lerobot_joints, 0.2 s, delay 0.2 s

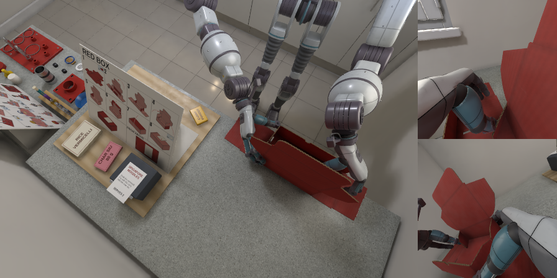R joints 33 32 -55 93 21 -10 95, 671 63 892, 14 93 -33, 99 -13 4, 119, tips 23 -18 148, 31 140 144, 7 140 149. L joints 27 13 -14 97 -21 -89 95, 741 288 902, 44 -9 -89, -21 -98 -1, 59, tips 21 -16 153, 30 -96 154, 6 -96 155. Torso joints 568. Base. Camera 1010 -28 1620, -33 -17 -93, -41 91 -2
{"right_j1.pos": 33.1, "right_j2.pos": 31.5, "right_j3.pos": -54.8, "right_j4.pos": 93.0, "right_j5.pos": 20.9, "right_j6.pos": -9.5, "right_j7.pos": 95.2, "right_grip.pos": 100, "right_thumb_x.pos": 22.9, "right_thumb_y.pos": -18.3, "right_thumb_z.pos": 148.3, "right_index_x.pos": 30.9, "right_index_y.pos": 140.0, "right_index_z.pos": 144.3, "right_middle_x.pos": 7.4, "right_middle_y.pos": 139.6, "right_middle_z.pos": 149.3, "left_j1.pos": 26.5, "left_j2.pos": 12.7, "left_j3.pos": -14.1, "left_j4.pos": 97.2, "left_j5.pos": -21.4, "left_j6.pos": -89.1, "left_j7.pos": 95.4, "left_grip.pos": 50, "left_thumb_x.pos": 20.5, "left_thumb_y.pos": -16.1, "left_thumb_z.pos": 153.1, "left_index_x.pos": 29.7, "left_index_y.pos": -95.7, "left_index_z.pos": 154.4, "left_middle_x.pos": 5.8, "left_middle_y.pos": -95.7, "left_middle_z.pos": 154.5, "t1.pos": 567.9, "forward.pos": 0.0, "left.pos": 0.0, "turn_left.pos": 0.0}

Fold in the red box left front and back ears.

{"right_j1.pos": 33.3, "right_j2.pos": 31.5, "right_j3.pos": -55.3, "right_j4.pos": 92.5, "right_j5.pos": 21.1, "right_j6.pos": -9.4, "right_j7.pos": 95.3, "right_grip.pos": 100, "right_thumb_x.pos": 17.9, "right_thumb_y.pos": 12.8, "right_thumb_z.pos": 153.3, "right_index_x.pos": 31.0, "right_index_y.pos": 123.1, "right_index_z.pos": 150.2, "right_middle_x.pos": 6.5, "right_middle_y.pos": 122.7, "right_middle_z.pos": 152.3, "left_j1.pos": 19.3, "left_j2.pos": 20.7, "left_j3.pos": -9.4, "left_j4.pos": 107.6, "left_j5.pos": -15.8, "left_j6.pos": -83.5, "left_j7.pos": 92.4, "left_grip.pos": 47, "left_thumb_x.pos": 21.5, "left_thumb_y.pos": -20.2, "left_thumb_z.pos": 153.1, "left_index_x.pos": 29.7, "left_index_y.pos": -95.4, "left_index_z.pos": 154.0, "left_middle_x.pos": 5.8, "left_middle_y.pos": -95.6, "left_middle_z.pos": 154.5, "t1.pos": 568.2, "forward.pos": 0.0, "left.pos": -0.1, "turn_left.pos": 0.0}
